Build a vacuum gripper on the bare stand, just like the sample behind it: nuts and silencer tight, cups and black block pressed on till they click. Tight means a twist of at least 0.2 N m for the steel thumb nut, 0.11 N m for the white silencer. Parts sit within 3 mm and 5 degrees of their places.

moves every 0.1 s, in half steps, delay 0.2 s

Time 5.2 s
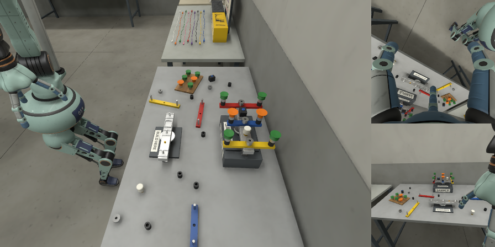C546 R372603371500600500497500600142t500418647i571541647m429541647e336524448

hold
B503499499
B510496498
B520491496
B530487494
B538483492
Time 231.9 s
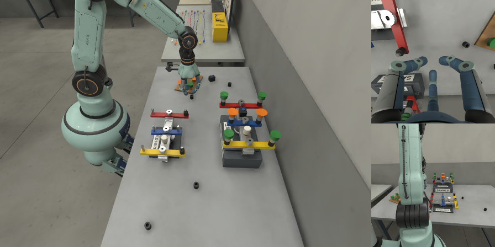C546 R500645446500600499561501580028t500478646i519511647m481511647e433529432

R518570598
R514566577
R509554552
R505542528
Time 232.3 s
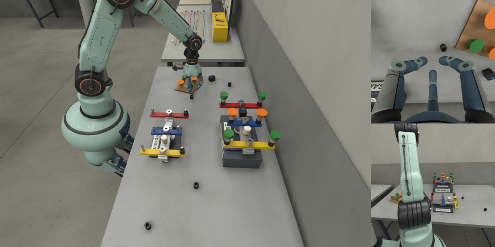C546 R504659467500600499561501580028t500478646i519511647m481511647e445537442

R503526513
R502510504
hold
hold
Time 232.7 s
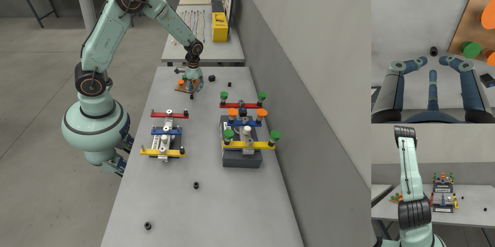C546 R505665471500600500561500580028t500478646i519511647m481511647e449541445

hold
R500502500
hold
R500500500
hold
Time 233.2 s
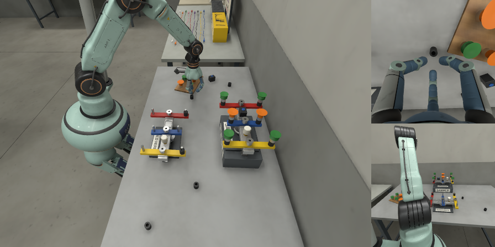C546 R505665471500600500561500580028t500478646i519511647m481511647e449541445

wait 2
R492516501
R483534504
R486542504
R493542502i499499500m501500500
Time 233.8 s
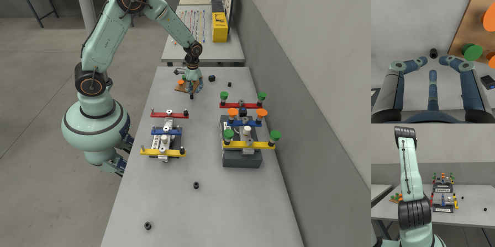C546 R503669472500600500561500580028t500478646i519511647m481511647e450542446

R497536500t500504499i495497498m505497498
R500526500t500501500i499500500m501500500
R500512500t500503499i496498499m504498499
Rt500499501i501501501m499501501
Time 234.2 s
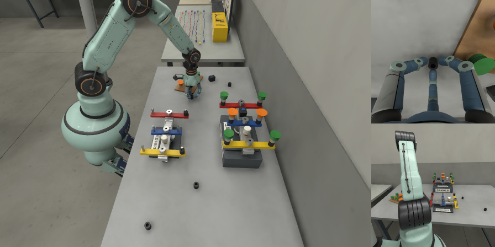C546 R502677472500600500561500580023t500480646i517510646m484509646e454546447

Rt500500501i501500501
Rt500504501i497498501m503498501
Rt500505500
Rt500506500i495497500m504497500
Rt500501499i499499499m501499499
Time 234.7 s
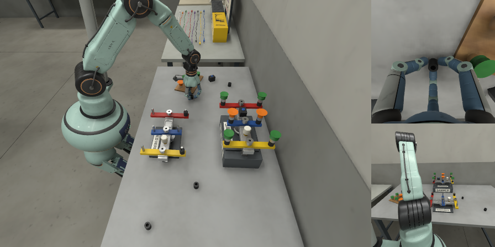C546 R502677472500600500561500580020t500482647i516509647m485509647e454546447

Rt500504498i495497497m505497497
Rt500505497i493496496m507496496
Ri494497497m506497497
hold
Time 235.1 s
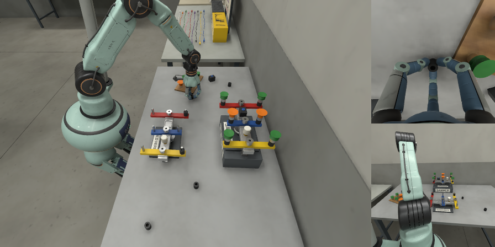C546 R502677472500600500561500580016t500483647i514508647m486508646e454546447

hold
R498474493
R497444479
R490426450
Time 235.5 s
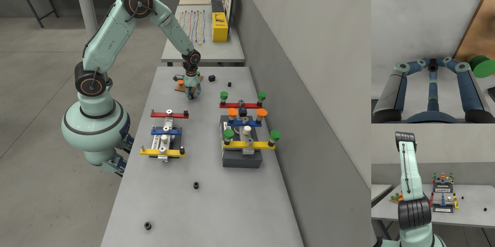C546 R502675472500600500561500580016t500484646i514508646m486508646e453544447

R484422422
R483428405
R480438395
R478446391
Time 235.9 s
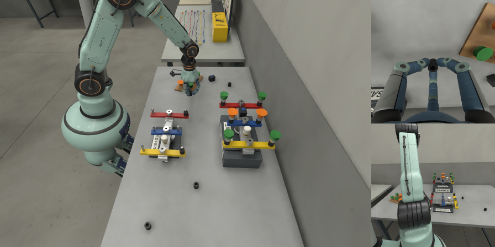C546 R500660459501600500561499580016t500484646i514508646m486508646e444536440

R478452388499502502500
R478458383
R477464380
R477468377
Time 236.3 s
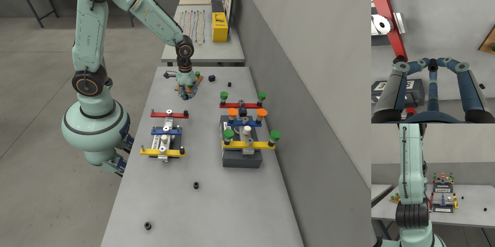C546 R494648432500600501561499579016t500484646i514508646m486508646e429527428

R477476380
R478484386
R478494391
R484508409
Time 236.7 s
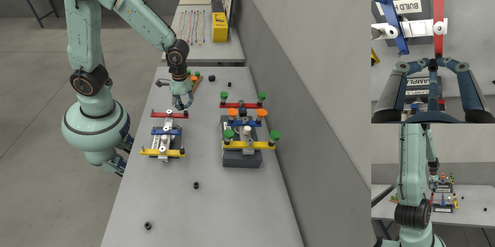C546 R489642406500600501561499579016t500484646i514508646m486508646e423525423

R489518431
R493522461
R497520482
R499512494
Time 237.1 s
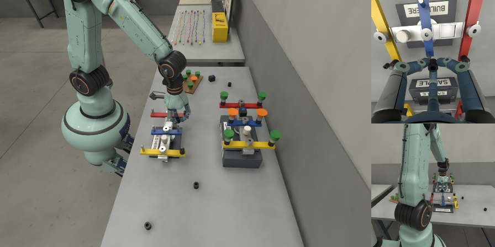C546 R486644391500600501561499579016t500484646i514508646m486508646e425526420

R501504498497500500500
R500500500
hold
hold
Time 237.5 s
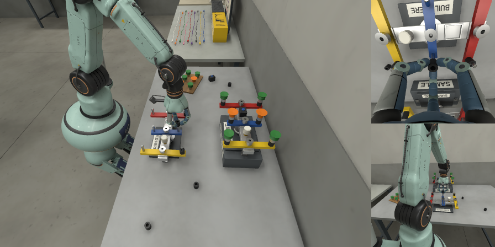C546 R486646390500600500561500579016t500484646i514508646m486508646e426527418

hold
Ri495496497m505496497
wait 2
R500502500
R500504500
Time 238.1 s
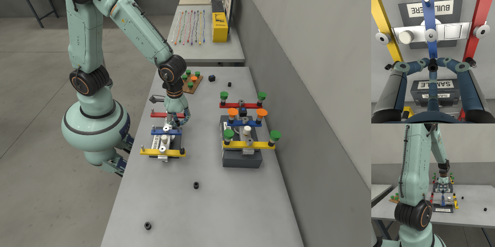C546 R486646390500600500561500579016t500484646i514508646m486508646e426527419

R500506500
R500508500
R500510500
R500512500
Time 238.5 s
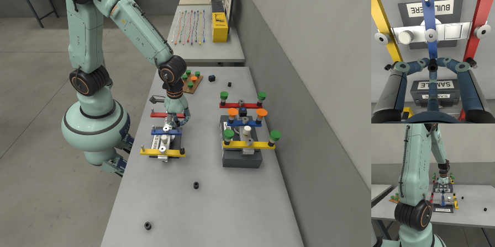C546 R486647390500600500561500579016t500484646i514508646m486508646e427527418

R500512500
R500510500
R500510500
R500510500
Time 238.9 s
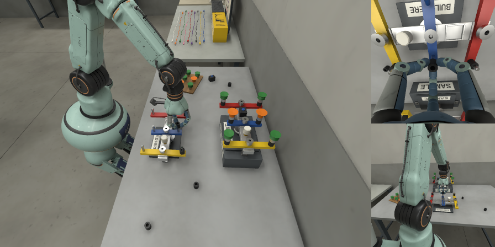C546 R486650390500600500561500579016t500484646i514508646m486508646e429528418

R500510500
R500510500
R500510500
R500510500
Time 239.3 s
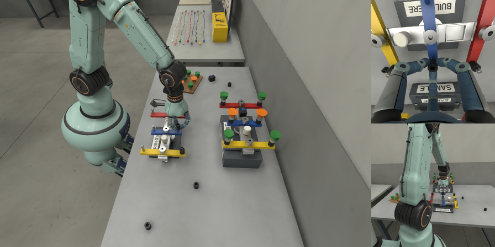C546 R486652390500600500561500579016t500484646i514508646m486508646e430528417

R500510500
R500510500
R500510500
R500510500
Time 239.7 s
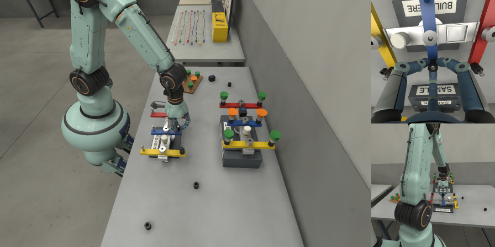C546 R486654390500600500561500579016t500484646i514508646m486508646e431529416

R500510500
R500510500
R500508500
R500504500
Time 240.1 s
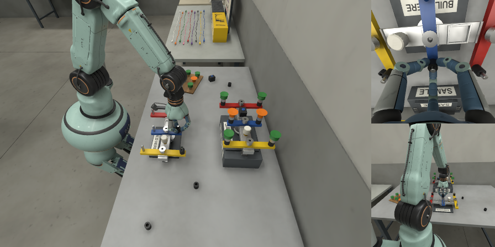C546 R486656390500600500561500579016t500484646i514508646m486508646e433530416

hold
hold
Rt500502499i497498499m502498499
Rt500501500i499500500m501500500
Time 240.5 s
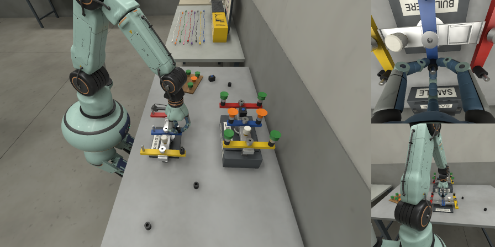C546 R486657390500600500561500579016t500484646i514508646m486508646e433530416

Rt500498500i502501500m498501500
R500496500t500496500i504502500m496502500
R500476500t500495500i504502500m496502500
R500454497
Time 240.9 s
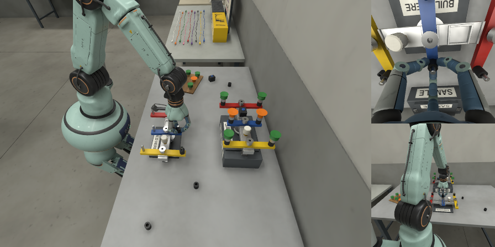C546 R486657390500600500561500579020t500481647i516509646m484509646e433530416

R504428485i502501500m498501500
R511414465i501501500m499501500
R522436430m499501500
R533470400
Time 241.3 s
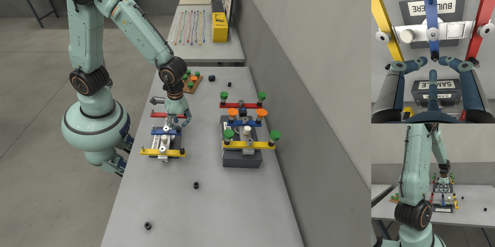C546 R487642387500600500561500579027t500478647i519511646m481511646e426526418

R539506387
R538530386500500500500
R534546390
R534556396
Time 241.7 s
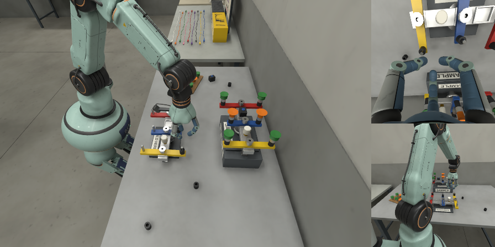C546 R495641363499600501561500579028t500478647i519511647m481511646e435533407

R534564403
R530568411
R522564430
R514556452
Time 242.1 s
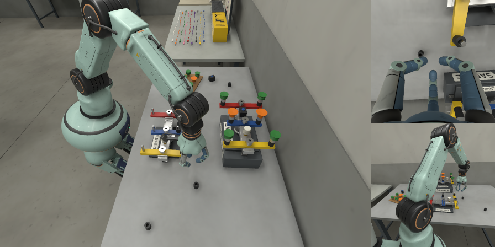C546 R501655342499600501561500579028t500478647i519511647m481511646e447546391

R509544474
R505532491
R501518498
hold
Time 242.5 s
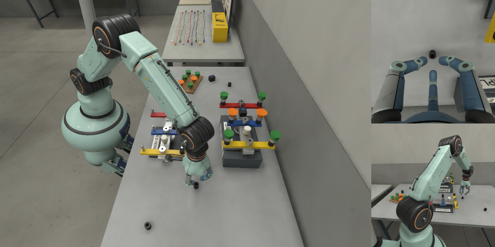C546 R503664335499600501561500579028t500478647i519511647m481511646e451553386

hold
hold
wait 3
R502518501
R502536501
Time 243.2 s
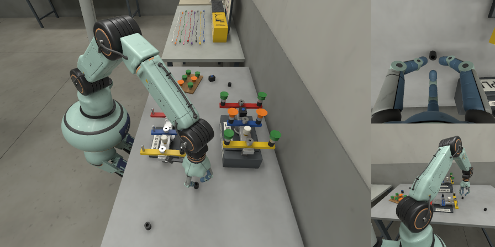C546 R503665335500600500561500579028t500478647i519511647m481511646e451554385

R500544500
R500542500t500501500i499499500
R500534500t500504498i495497498m505497498
R500524500498500499500t500501500i499500500m500499500
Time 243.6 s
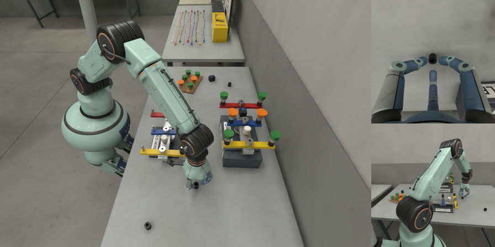C546 R504673335500600500561500579028t500478647i519511647m481511646e454558383

R500512500t500503499i496498499m504498499
Rt500503499i496498498m504498498
Rt500499501i501501501m500501501
Rt500503501i498499501m502499501
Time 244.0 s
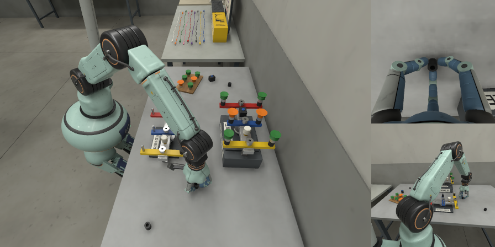C546 R504677335500600500561500579021t500481646i516509646m483509646e454560383

Ri503501502m497502502
Rt500505500
Rt500505500i502501500
Rt500505500
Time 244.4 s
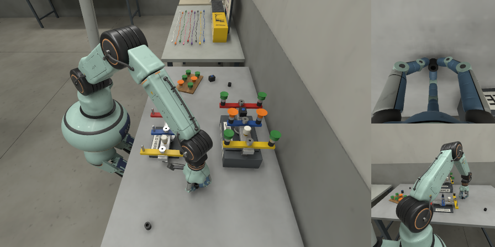C546 R504677335500600500561500579020t500484647i516509647m484510647e454560383

Rt500505500
Rt500505500
Rt500505500
Rt500505500
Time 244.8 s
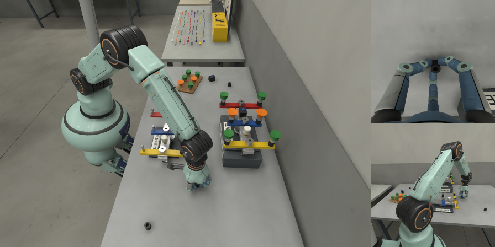C546 R504677335500600500561500579018t500490647i517510647m482511647e454560383

Rt500502498i496498498m505497498
Rt500504497i493496497m508495497
Rt500502500i496498500m502498500
Rt500502500i498499499m503499499
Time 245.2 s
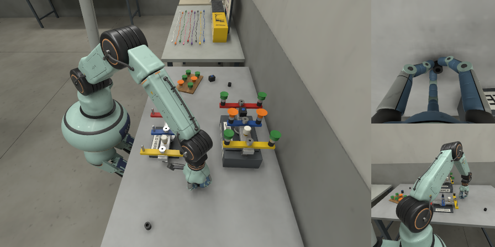C546 R504677335500600500561500579013t500494646i516509646m483510647e454560383

Rt500503499i496498498m505498498
Rm506498497
R497496500t500503498
R493472502
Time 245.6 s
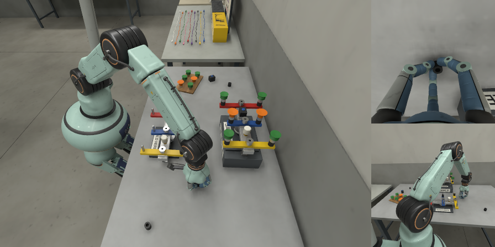C546 R504677335500600500561500579011t500495646i516509646m483509647e454560383

R482446509
R458428522
R432422535
R412426544
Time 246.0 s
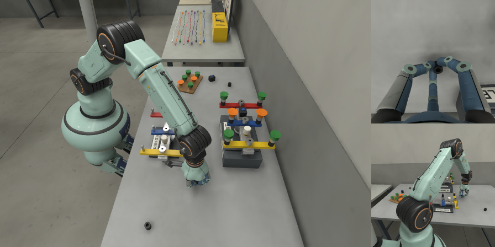C546 R502671336500600500561500579011t500496646i516509646m484509646e452555385

R402440549
R397450552
R393458554503500503500
R393466554
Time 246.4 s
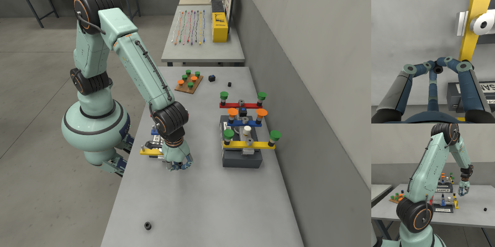C546 R481654346501600499561500579011t500496645i516509646m484509646e433534399

R397474552
R411482545
R428490537
R450498526
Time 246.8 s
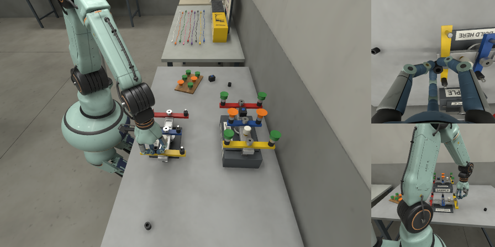C546 R459647358501600500561499579011t500496645i516509646m484509646e419525412

R467504514
R484504507
Rt500502499i495499498m505499498
hold
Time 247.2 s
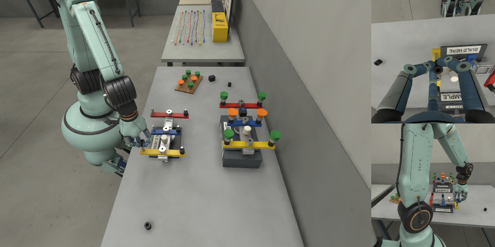C546 R449646363501600500561499579011t500496645i516509646m484509646e415523416

hold
Ri495498498
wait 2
R501502498
R501504496
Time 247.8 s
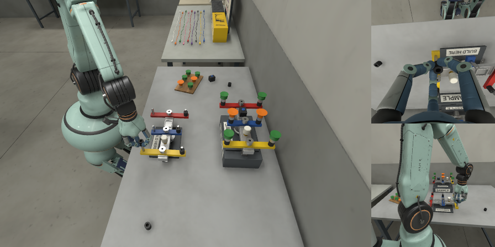C546 R449646363500600501561499579011t500496645i515509646m484510646e415523416

R501506496
R501508498
R500510500
R500510500
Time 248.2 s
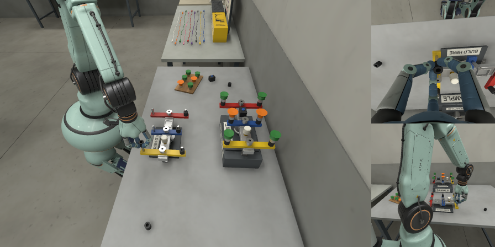C546 R449648362500600501561499579011t500496645i515509646m484510646e416524415

R500510500
R500510500
R500510500
R500510500
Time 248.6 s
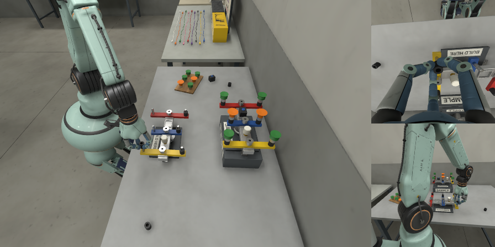C546 R449650362500600501561499579011t500496645i515509646m484510646e417524414

R500510500t500501500i495499498
R500510500
R500510500
R500510500
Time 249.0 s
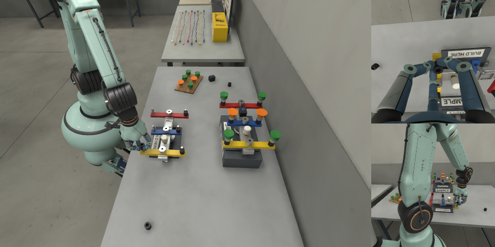C546 R449652363500600501561499579011t500496646i515509646m484510646e418525412

R500510500
R500512500t500502499
R501510498
R503510500
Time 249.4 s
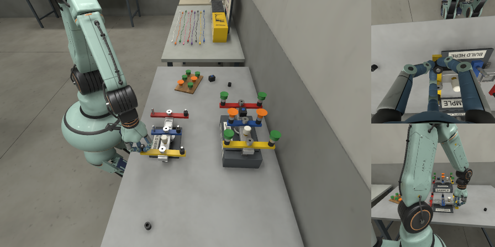C546 R449654363500600501561499579011t500496646i515509646m484510646e419525411

R502510501
R500510500i494498497
R500508500t500501499i495499498m504499499
Rm503499499
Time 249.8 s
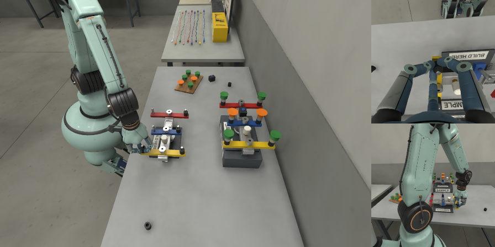C546 R449656363500600501561499579011t500496646i516509646m484510646e421526410

R500500500m504499499
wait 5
Ri496500499m503499499
Rt500501500i498500500m501500500
R500498500t500499500i501500500m499500500
R500494500t500497500i503501500m497502500
R500476500t500495500i504503500m496503500
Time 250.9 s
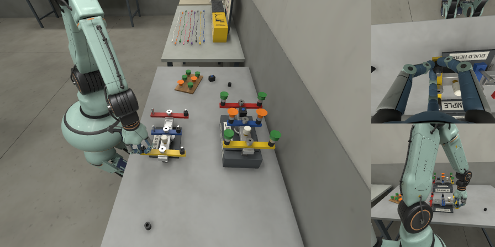C546 R449657363500600501561499579013t500495646i516509646m483510647e421526409

R501452498t500484500i508505500m493504500
R504424483497502500500i504503500m497502500
R509410458t500490500i500500501m501499500
R515440422502506501500t500496501i497498501
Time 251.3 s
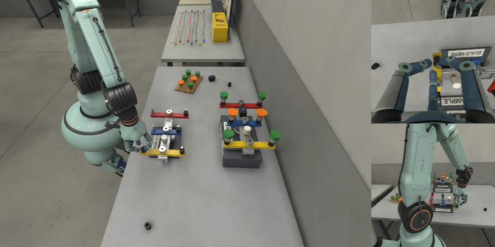C546 R449646361500600499562500579031t500482646i523513646m478513647e416524415

R521482390502510501500
R522518376500510500500i498499500
R521540380500508500500
R520552384500508500500
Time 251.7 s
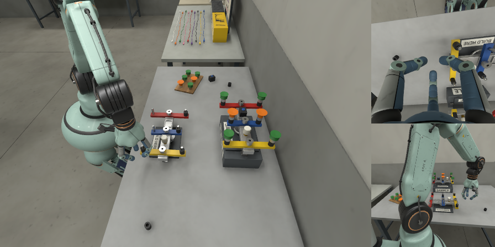C546 R453640339500600500566500575029t500478647i520511647m480512647e421528403

R522558386497510500500
R522564391497510500500
R520566400498508499500
R515560416497506497500
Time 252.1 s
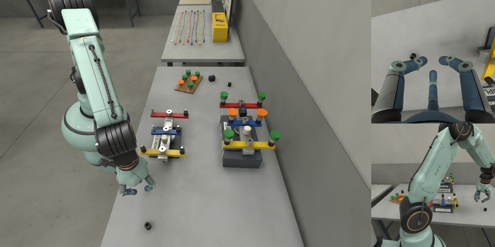C546 R458652315499600501571500570029t500478647i520511647m480511647e429541381

R511552434496504499500
R507538457497504500500
R505528475
R502516488
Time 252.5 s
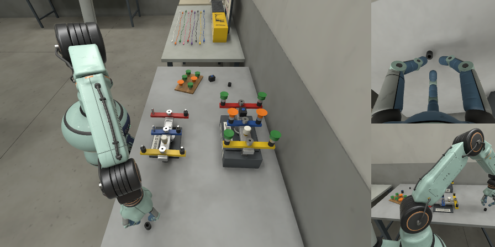C546 R460663300499600500574500568029t500478647i519511647m480511647e433554368

hold
hold
hold
hold
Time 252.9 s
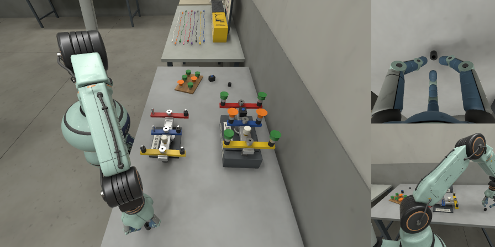C546 R461665299500600500574501567029t500478647i519511647m480511647e433555367

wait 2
R502518501
R500536503
R500542503501500498500
R502542501t500501500i498499500m501500500
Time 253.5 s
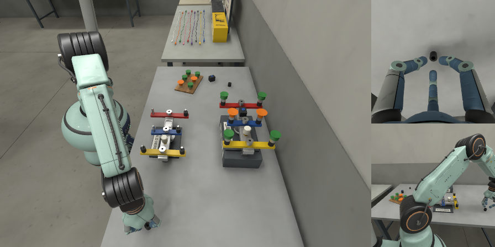C546 R461669299499600500574501567029t500478647i519511647m480511647e434557366

R500534500t500505498i494497497m505497498
R500524500t500501500i499499500m500499500
R500512500m501499500
Rt500499501
